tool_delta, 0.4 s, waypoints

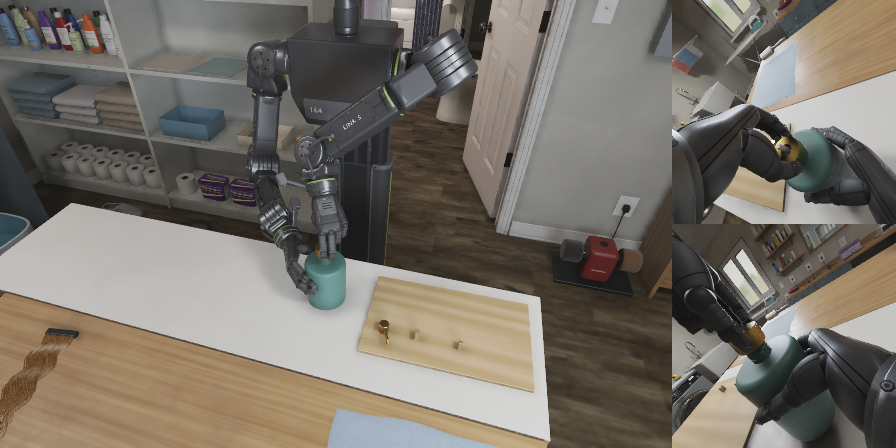R -36 677 691, 89 24 -39, -40 0 -92, 81, tips 13 -9 104, 17 93 103, 3 89 106, -10 90 102, -24 85 87. L -33 608 688, 0 100 0, -27 0 96, 29, tips 13 -17 105, 20 -58 105, 6 -58 105, -9 -36 47, -18 -35 43. Base. Camera 755, -1 62 79, 100 1 0

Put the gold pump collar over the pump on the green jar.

R500500500500500500493t500509502i500494502m500497501r500498500l500500500 L500500508500500500486t500483497i499507499m500505499r501501501l501501500 B500500500
